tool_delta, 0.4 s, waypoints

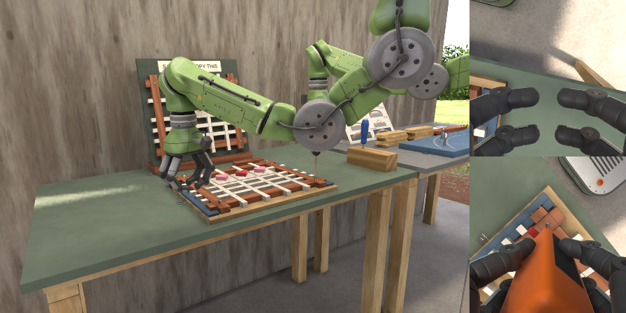R 266 182 1001, 0 100 0, -18 0 -98, 19, tips 19 -18 145, 18 18 145, -18 18 145, -18 -18 145. L -118 244 685, 0 100 0, -74 0 -67, 14, tips 19 15 131, 18 -15 131, -18 -15 131, -18 15 130. Base. Camera 1210, -1 24 97, 100 3 0

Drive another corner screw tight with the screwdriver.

R501500494500500493485t499523489i500467483m500467482r502534482 L501499500500500500501t500500500i500500500m500500500r500500500 B500500500
